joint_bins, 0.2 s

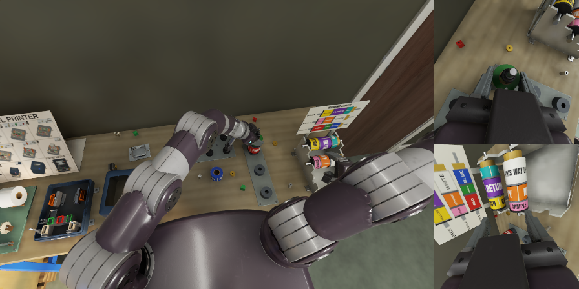R joints 76 45 30 105 -71 -51 86, 306 -506 172, 77 -7 -64, -64 0 -77, 74. L joints -39 81 -3 63 -97 -23 68, 500 -275 126, 17 -63 -76, -97 -25 -1, 54. Torso joints 894. Base. Camera 11 -16 906, 53 -9 -85, -16 -99 0

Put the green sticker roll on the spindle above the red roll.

128 128 128 128 128 128 128 200 128 134 128 123 128 128 128 175 128 128 128 128
